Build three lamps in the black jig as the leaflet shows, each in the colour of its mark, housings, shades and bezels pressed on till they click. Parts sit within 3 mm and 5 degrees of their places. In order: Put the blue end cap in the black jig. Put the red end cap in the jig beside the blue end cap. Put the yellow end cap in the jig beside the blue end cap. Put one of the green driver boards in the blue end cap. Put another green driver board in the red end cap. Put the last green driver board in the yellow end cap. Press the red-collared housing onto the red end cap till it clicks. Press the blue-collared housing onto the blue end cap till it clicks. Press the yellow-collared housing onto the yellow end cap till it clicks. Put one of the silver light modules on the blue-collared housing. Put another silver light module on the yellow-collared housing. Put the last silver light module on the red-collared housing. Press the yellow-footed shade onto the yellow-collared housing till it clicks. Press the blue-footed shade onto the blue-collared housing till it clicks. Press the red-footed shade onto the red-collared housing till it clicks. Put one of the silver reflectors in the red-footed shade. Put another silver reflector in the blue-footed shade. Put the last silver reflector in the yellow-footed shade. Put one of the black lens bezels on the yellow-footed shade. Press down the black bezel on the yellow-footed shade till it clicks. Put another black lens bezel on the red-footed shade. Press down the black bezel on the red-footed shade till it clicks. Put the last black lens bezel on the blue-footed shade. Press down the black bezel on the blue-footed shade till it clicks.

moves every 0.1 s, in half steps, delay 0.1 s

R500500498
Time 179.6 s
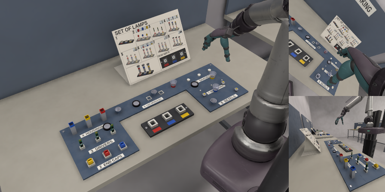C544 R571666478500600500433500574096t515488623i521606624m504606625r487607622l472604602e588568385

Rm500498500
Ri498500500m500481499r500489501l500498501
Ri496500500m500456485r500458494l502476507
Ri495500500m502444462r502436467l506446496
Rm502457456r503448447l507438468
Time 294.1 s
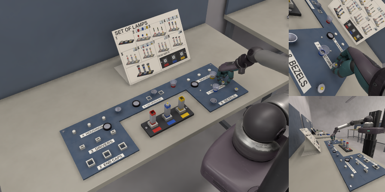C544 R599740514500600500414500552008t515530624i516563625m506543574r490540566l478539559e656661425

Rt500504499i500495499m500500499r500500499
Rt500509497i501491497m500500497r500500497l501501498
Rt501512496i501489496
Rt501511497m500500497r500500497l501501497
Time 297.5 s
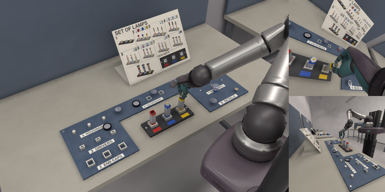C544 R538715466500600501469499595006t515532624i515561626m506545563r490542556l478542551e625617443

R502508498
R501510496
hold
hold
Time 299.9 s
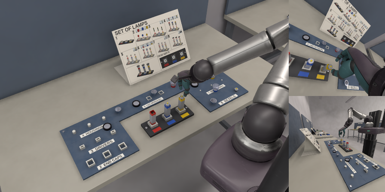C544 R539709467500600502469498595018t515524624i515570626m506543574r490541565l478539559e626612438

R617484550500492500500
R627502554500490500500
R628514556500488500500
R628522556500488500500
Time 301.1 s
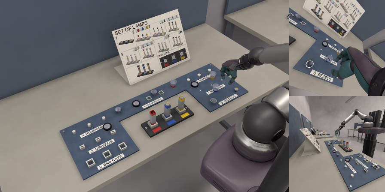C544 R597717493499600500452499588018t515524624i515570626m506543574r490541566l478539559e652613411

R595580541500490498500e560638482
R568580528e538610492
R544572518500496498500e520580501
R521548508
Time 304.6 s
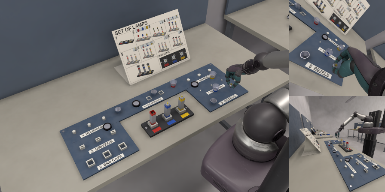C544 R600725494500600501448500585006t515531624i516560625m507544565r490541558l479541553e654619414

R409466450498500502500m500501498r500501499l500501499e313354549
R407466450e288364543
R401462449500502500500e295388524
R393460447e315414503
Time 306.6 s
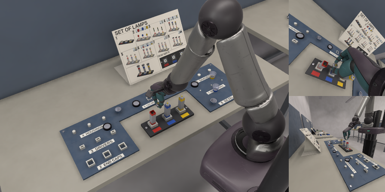C544 R508711448501600500452501588007t515531624i516560625m507545563r490542556l478542551e542580391

R486520489
hold
hold
hold
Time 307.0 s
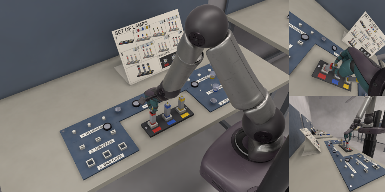C544 R503715446501600500452501588007t515531624i516560625m507545563r490542556l478542551e536584389

hold
Rt503512497i501489497r500501499
hold
R504498501
R506498503
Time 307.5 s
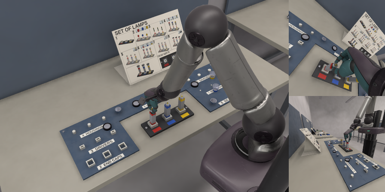C544 R503715445501600500452501588007t516531624i515561626m507545563r490543556l478542551e536584389

hold
Rt499508498i501491497
Rt499505499i501494499m500500501r499500501l501499501
Rm500500502r500499502
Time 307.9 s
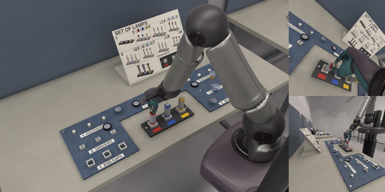C544 R504715446501600500452501588007t517531624i515561626m507545563r490543556l478542551e536584390

Ri501494498m500499503r500499503l501499502
Rm500499503
R502500498502500500500
R505500497506500501500
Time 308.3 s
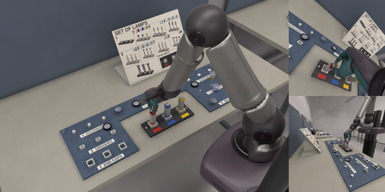C544 R504715446501600500452501588007t516531625i516561626m507544565r490542558l479541553e536584390

R505504497510498502500
R505506497
R504508499
R502508498
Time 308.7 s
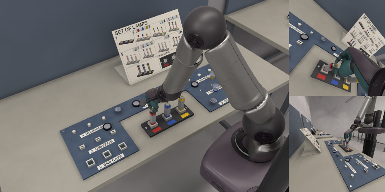C544 R504715446500600503452497588007t516530625i516561626m507544566r490542559l479541553e535584389

R502508500
hold
hold
hold
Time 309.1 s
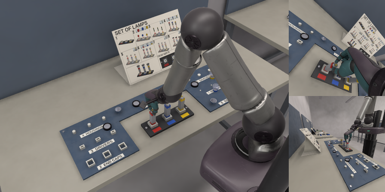C544 R504717446500600504451496587007t516530625i516561626m507544566r490542559l479541553e534585389

hold
Rt500503499i501497499
Rt500501500i500499500
Rt500498500i500502500
Rt500496500i499504500
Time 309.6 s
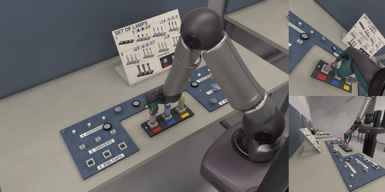C544 R504717446500600504451496587008t516530625i516561626m507544566r490542559l479541553e534585389

Rt500493500i499508500m500500502r500499502l500499501
Rm500500505r500499504l500500502
Rt500497500i500504500r500499505l500500503
Rt499500500m499500505r500499505l500500503
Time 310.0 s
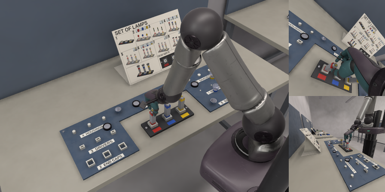C544 R504717446500600504451496587017t516524625i515568626m507544568r490541560l479540554e534585389

Rr500499503
Rr500500502l500500502
R504492499m500500502
R504480499l500500501
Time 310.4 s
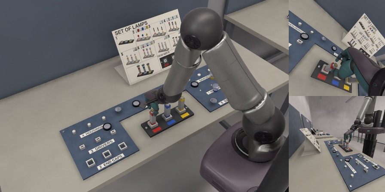C544 R504717446500600504451496587018t515524625i515570626m506543573r490540565l478541557e534585389

R504468499l500499501
R502460500l501498502
R502462500l500499501
Rl501499501
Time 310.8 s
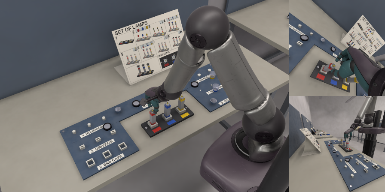C544 R504713446500600504451496587018t515524625i515570626m506543574r490540566l479539559e536583387

hold
hold
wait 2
Rt500497500i500504500m500500503
Rt500487502i500515502m499502518
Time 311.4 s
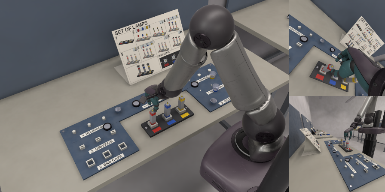C544 R504710446500600504452496587018t515524625i515570626m506543574r490540566l479539560e538582385

Rt500474501i503524501m498521541
Rt500469498i507529498m499552546
Rt500476497i506521497m499554532
Ri506513497m502543511
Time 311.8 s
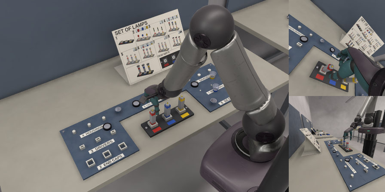C544 R504710446500600504451496587061t515501626i518593627m504561615r490540566l479539560e538582385

Ri503505499m502521501
hold
hold
hold
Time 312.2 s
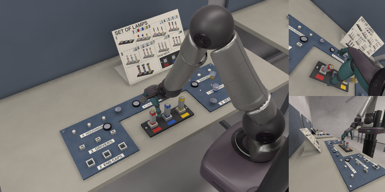C544 R504710446500600504451496587096t515488623i524606624m506606626r490540566l479539560e538582385

R518496515t500508501i500496501m500495499
R535494532t500517501i500488501m500488499
R561492557t500516501i500487501
R582492577498500502500t500513500i500488500m500488500
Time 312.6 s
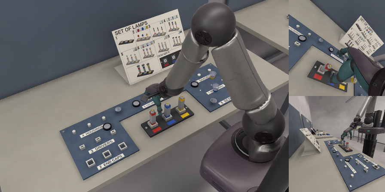C544 R506710448500600504451496587083t515500624i524597626m506598625r490540566l479539560e539581387

R596494591t500513500i500489500m500487500
R603494599t500508500i500489500m500488500
R606494601500498500500t500507500i500489500m500488500
R608494602500498500500t500506500i500499500m500500501l500500499
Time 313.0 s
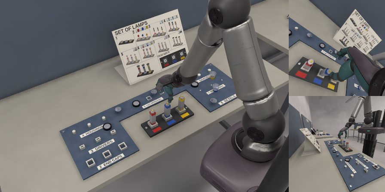C544 R519710460500600503451497587058t515512624i524585626m506585625r490540566l479539560e551579402

R608498602498498500500t500502500i500496500m500497500l500501500
R608500602t500502500
R608502602498498502500t501505499i500494499m500494499r500500498l500500499
R608504602t500501500i500499500m500499500r499500500l500499500
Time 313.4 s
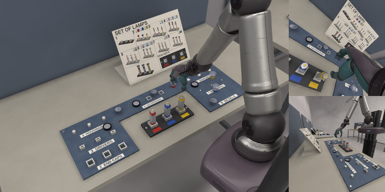C544 R537709478500600502450498587048t515517624i524578626m506580625r490540566l479539560e569580416

R610506602t500498500m500499500r500500501
R610510602500498500500l500500501
R608512602t500498500
R608516602498498500500
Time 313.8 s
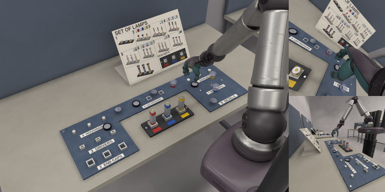C544 R553711494500600501449499586047t515516624i524578626m506578625r490540566l479539560e592586427

R606520601
R607524599
R605532597500500502500
R602540592
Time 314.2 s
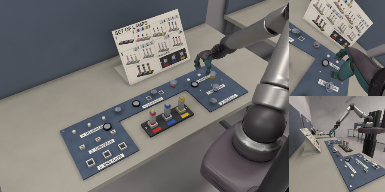C544 R570714511500600500448500585047t515516624i524578626m506578625r490540566l479539560e617599434

R593556587
R583568575
R560572555
R537566533
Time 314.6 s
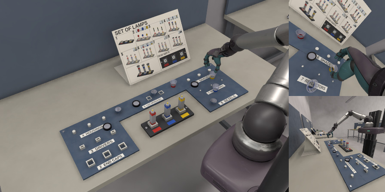C544 R584723524500600500448500585047t515516624i524578626m506578625r490540566l479539560e633618438

R518544515
hold
hold
hold
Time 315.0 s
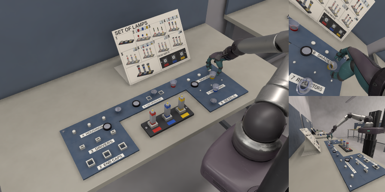C544 R588731528499600500448500585047t515516624i524578626m506578625r490540566l479539560e636628440

R499498496500498500500
R499498496
hold
hold
R500506500
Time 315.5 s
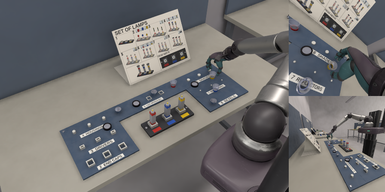C544 R587731528500600500447500585047t515516624i524578626m506578625r490540566l479539560e636629440

R500514500
R498520500
R498520500t500505500i500495500m500495500
R498514498
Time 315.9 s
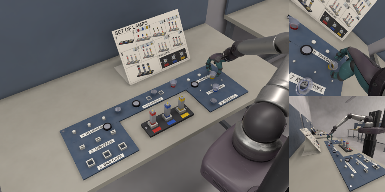C544 R588733528499600500447500585047t515516624i524578626m506578625r490540566l479539560e636630441

R500508498i500494500
Rt500504500i500494500m500496500
Ri500494500m500496500
Rt500503500i500494500m500496500
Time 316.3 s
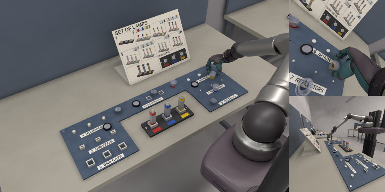C544 R587735528499600500447500585036t515521624i524571626m506573625r490540566l479539560e636631441

Rt500504500i500494500m500496500
Rt500499500i500499499m500496500
Ri500500499m500496500
Rm500496500
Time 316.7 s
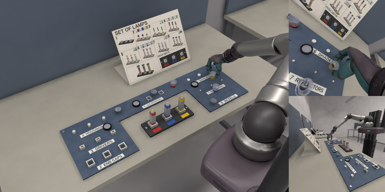C544 R587735528499600500447500585031t515521624i524568626m506567625r490540566l479539560e636631441

Rt500502500m500501500
Rt501513498i499494499m500497499r500500498l500500498
Rt501520495i499491498m500493497r500500497l501500497
R497498495t501516496i499492498
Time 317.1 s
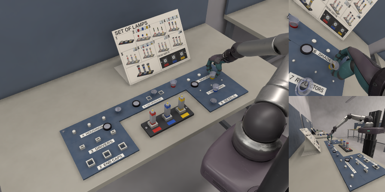C544 R587735528500600500447500585029t515523624i524567625m506567625r490541565l479539559e636631441

Rt502519495i498489497m499491496r500500497l501501497
R497498495t502520495i498488497m499490496r500500497
R499498496t502522494i498487497m499489496l500500498
Rt502523494r500500497l500500498
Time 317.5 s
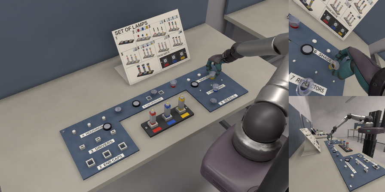C544 R587735528500600500447500585028t515524624i524567625m506566624r490540562l479540556e635631441

Rl500500498
Rt502524493i498487496r500500497l500501498
Rt502525493m500489496r499501497l500501498
R499490496t502526492i498486496l500501498
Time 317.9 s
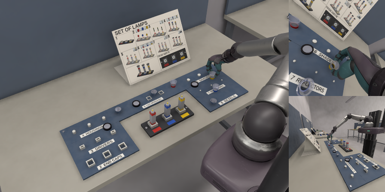C544 R587735528499600500447500585027t515524624i523567625m505565625r491540559l479540553e635631441

R497474493
R489448484t502527491m500488495r500501499l500501499
R475424467i499485495
R457410444t503528491r500501499e479404466
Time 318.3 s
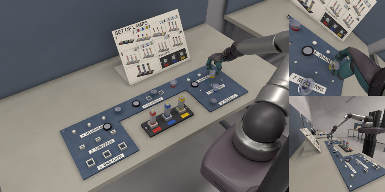C544 R586730526499600500447500585027t514524624i523567625m506565625r490542557l478541551e635628441

R440408423500500502500i498484495m500487495r500501499
R429418407t503529491
R420428397t504530490
R415440392498500502500
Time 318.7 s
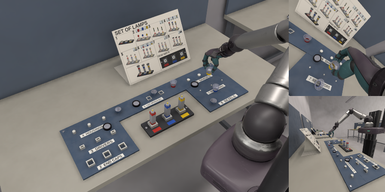C544 R577717515499600500447499585027t514524624i524566625m506565625r490542556l478542551e631612435

R414448388
R412456386497500504500
R412462384
R410468383
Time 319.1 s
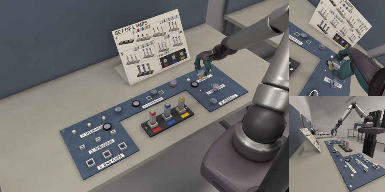C544 R563708498498600499447499585027t514524624i524566625m506565625r490543556l478542551e617594428

R408474383500500502500
R408482383
R410492385500500502500
R420502397
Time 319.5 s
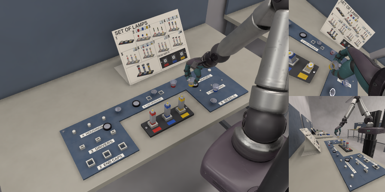C544 R548705480497600499447499585027t514524624i524566625m506565625r490543556l478542551e597581419

R439516419
R461520445
R481516470
hold
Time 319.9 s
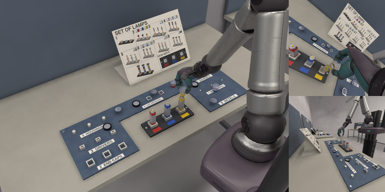C544 R539707467496600499447499585027t514524624i524566625m506565625r490543556l478542551e580577413

hold
R501500496
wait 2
R502502500t505535487i497481493m499484493
R502504500t506538484i497480492m499483492
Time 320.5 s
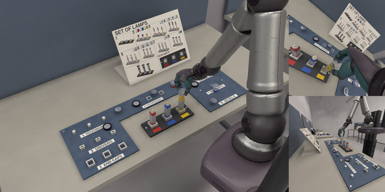C544 R538708466496600499447499585027t514524624i524566625m506565625r490543556l478542551e578577413

R502508500498500500500i497479492m499482492
R502510498t505539484
R502510498
R502512498
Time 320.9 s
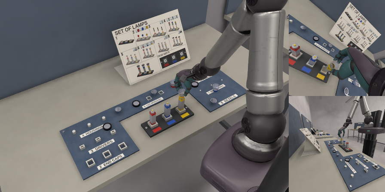C544 R538709467497600498447500585026t515524624i524566625m506565625r490543556l478542551e577578414

R500512498
R500512498
R500514498
R502516498
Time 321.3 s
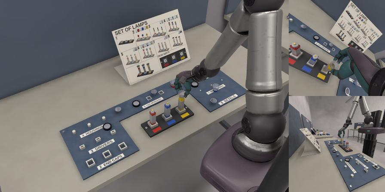C544 R538711466497600498447500585026t515524624i524566625m506565625r490543556l478542551e576579416

R502518498
R503520496500500500500
R503518496
hold
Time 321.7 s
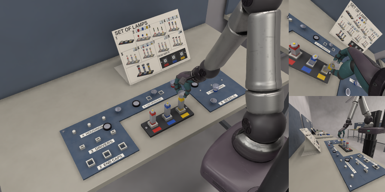C544 R538712467496600499447499585026t515524624i524566625m506564624r490543556l478542551e575579418

R503506496t504539483i497481493
R503498496
R503496496
hold
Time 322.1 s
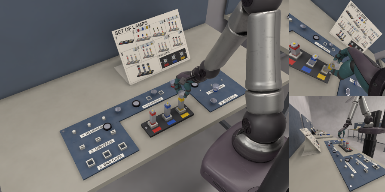C544 R538712467496600499448499585026t515525624i524566625m506565624r490543556l478542551e576579417

hold
hold
R502500498t503530490i498485495m500486494
Rt501511498i499495499m500495499
Rt500499500i500501500m500501500
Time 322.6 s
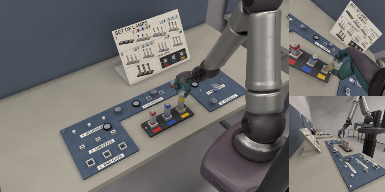C544 R538711467496600498447499585026t515525624i524567625m506565625r490543556l478542551e576579417

Rt500497500i500503500m499503500
Rt500496499i500505500m500505500
Rt500490499i500512500m500512500r500500503l501498502
Rt500492500i499510500r500499504l501497503
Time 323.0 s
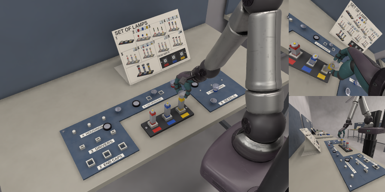C544 R538711467496600498447500585033t515521624i524570625m506568625r490543556l478542551e576579417

Rt500496500i499505500m500507500r500498507l500498506
Rr500499504l500499504
Rt500502500i500499500r500500504
R502498498r500500502l501500502
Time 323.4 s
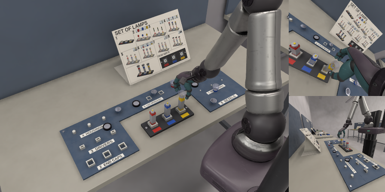C544 R538712467496600498447500585049t515514624i523578625m506578625r490541562l478539556e576579417

R502488498r500500502
R502476498r500500502
R502452498l500500502
R506434503r500499501
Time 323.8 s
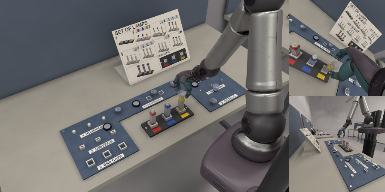C544 R538710466496600498447500585048t515516624i524578625m506578625r490541565l479539558e577578416

R531438520r500499501
R560456541
R587484562
R603506574500500498500
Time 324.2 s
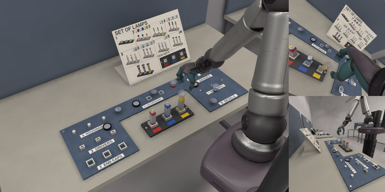C544 R541701469497600498447500585048t515516624i524578625m506578625r490540566l479539560e586575410

R610524580
R612536578502500498500
R612544578502500498500
R609552575
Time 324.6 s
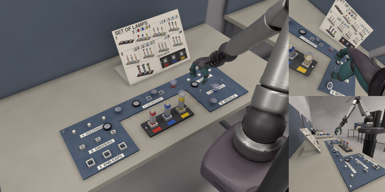C544 R560705482498600499447500585048t515516624i524578625m506578625r490540566l479539560e606582416

R605562573502502498500
R602570570503502496500
R592580564
R582590557
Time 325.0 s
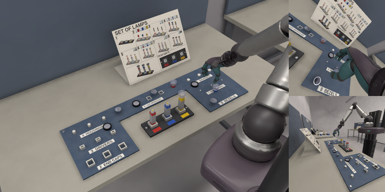C544 R574713493498600499448500585048t515516624i524578625m506578625r490540566l479539560e624594424

R562588541
R540580525
R520556512
hold
